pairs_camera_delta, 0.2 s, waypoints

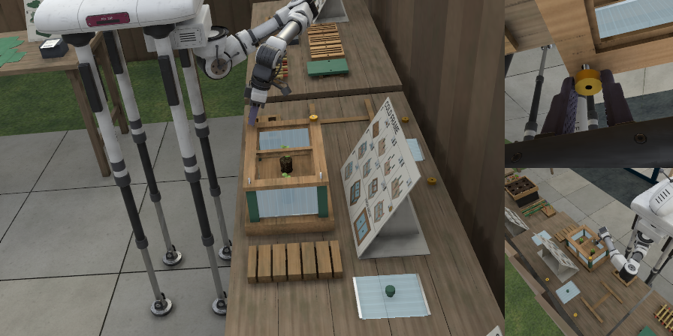R -2 -163 1757, -23 80 56, -3 57 -82, 25. Base. Camera 1058, -11 -82 -56

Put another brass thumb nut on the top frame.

position x=+0 y=+2 z=+1 rotation rx=+0.0 ry=+0.0 rz=+0.0 grip=-25 | base forward=+0 left=+0 turn_left=+0.0
